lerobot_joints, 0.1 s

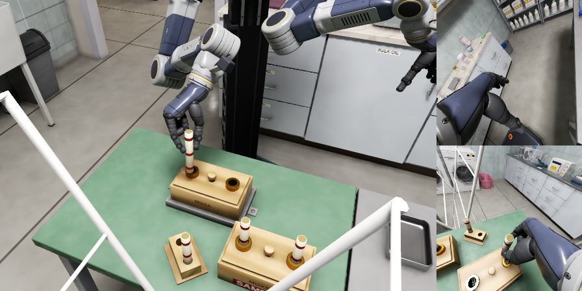R joints 34 30 -51 106 -17 -105 97, 522 -268 186, 42 9 -90, 20 -98 0, 6, tips 15 31 125, 16 59 126, 6 44 63, -10 42 57, -22 42 51. L joints -43 66 65 98 -96 -93 51, 447 316 255, 4 -2 -100, 20 -98 3, 96, tips 15 12 123, 21 -106 124, 4 -106 125, -13 -107 122, -28 -104 102. Torso joints 656. Base. Camera 1086 -282 682, -74 11 -66, 14 99 1
{"right_j1.pos": 34.0, "right_j2.pos": 30.2, "right_j3.pos": -50.9, "right_j4.pos": 105.6, "right_j5.pos": -16.8, "right_j6.pos": -105.0, "right_j7.pos": 96.5, "right_grip.pos": 6, "right_thumb_x.pos": 14.9, "right_thumb_y.pos": 31.0, "right_thumb_z.pos": 124.6, "right_index_x.pos": 15.6, "right_index_y.pos": 59.3, "right_index_z.pos": 125.7, "right_middle_x.pos": 6.5, "right_middle_y.pos": 44.4, "right_middle_z.pos": 63.1, "right_ring_x.pos": -9.7, "right_ring_y.pos": 41.7, "right_ring_z.pos": 56.7, "right_little_x.pos": -21.8, "right_little_y.pos": 41.9, "right_little_z.pos": 51.3, "left_j1.pos": -43.5, "left_j2.pos": 66.4, "left_j3.pos": 65.1, "left_j4.pos": 97.6, "left_j5.pos": -95.8, "left_j6.pos": -93.5, "left_j7.pos": 51.2, "left_grip.pos": 100, "left_thumb_x.pos": 15.0, "left_thumb_y.pos": 12.0, "left_thumb_z.pos": 123.1, "left_index_x.pos": 21.1, "left_index_y.pos": -105.7, "left_index_z.pos": 124.2, "left_middle_x.pos": 4.0, "left_middle_y.pos": -106.2, "left_middle_z.pos": 125.3, "left_ring_x.pos": -12.6, "left_ring_y.pos": -106.9, "left_ring_z.pos": 121.5, "left_little_x.pos": -28.2, "left_little_y.pos": -104.4, "left_little_z.pos": 102.2, "t1.pos": 656.4, "forward.pos": 0.0, "left.pos": 0.0, "turn_left.pos": 0.0}

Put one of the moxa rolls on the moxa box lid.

{"right_j1.pos": 35.5, "right_j2.pos": 26.9, "right_j3.pos": -52.9, "right_j4.pos": 108.8, "right_j5.pos": -19.0, "right_j6.pos": -105.9, "right_j7.pos": 96.2, "right_grip.pos": 0, "right_thumb_x.pos": 15.9, "right_thumb_y.pos": 40.3, "right_thumb_z.pos": 122.5, "right_index_x.pos": 16.8, "right_index_y.pos": 50.4, "right_index_z.pos": 122.8, "right_middle_x.pos": 6.4, "right_middle_y.pos": 44.4, "right_middle_z.pos": 63.0, "right_ring_x.pos": -9.8, "right_ring_y.pos": 41.1, "right_ring_z.pos": 57.5, "right_little_x.pos": -21.5, "right_little_y.pos": 41.9, "right_little_z.pos": 51.1, "left_j1.pos": -43.4, "left_j2.pos": 66.4, "left_j3.pos": 65.1, "left_j4.pos": 97.5, "left_j5.pos": -95.8, "left_j6.pos": -93.5, "left_j7.pos": 51.3, "left_grip.pos": 100, "left_thumb_x.pos": 15.0, "left_thumb_y.pos": 12.0, "left_thumb_z.pos": 123.1, "left_index_x.pos": 21.1, "left_index_y.pos": -105.7, "left_index_z.pos": 124.2, "left_middle_x.pos": 4.0, "left_middle_y.pos": -106.2, "left_middle_z.pos": 125.3, "left_ring_x.pos": -12.6, "left_ring_y.pos": -106.9, "left_ring_z.pos": 121.5, "left_little_x.pos": -28.2, "left_little_y.pos": -104.4, "left_little_z.pos": 102.2, "t1.pos": 656.1, "forward.pos": -0.1, "left.pos": 0.1, "turn_left.pos": 0.0}
